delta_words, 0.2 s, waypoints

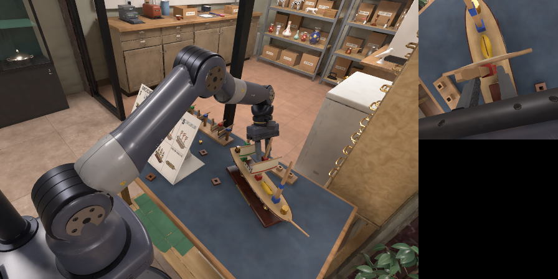R 245 544 610, 16 91 -37, -92 0 -40, 29. Base. Camera 1506, 5 62 78, 100 -8 0

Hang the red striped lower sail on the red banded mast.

R right 0 tipaway 0 open 5 B500500500
